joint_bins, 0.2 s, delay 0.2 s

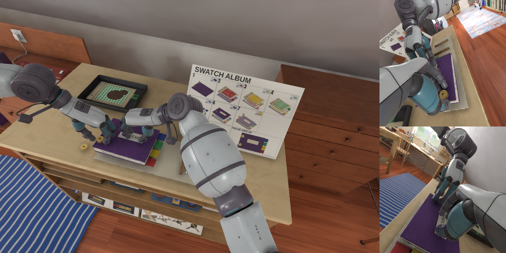R joints 87 37 -59 95 107 -66 -54, 694 3 99, -4 29 -96, -13 95 29, 26, tips 21 35 153, 30 81 154, 6 81 154. L joints 117 57 -98 117 88 -45 -7, 637 118 93, -1 1 -100, -41 91 1, 30, tips 21 -33 153, 34 -82 154, 9 -83 154. Torso joints 406. Base. Camera 369 -301 672, 61 19 -77, 37 -92 7

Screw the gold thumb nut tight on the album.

128 128 128 128 128 128 128 70 128 128 128 128 128 128 128 128 128 121 127 134 139 85 106 201 64 128 128 128 128 128 128 128 128 128 128 128 128 128
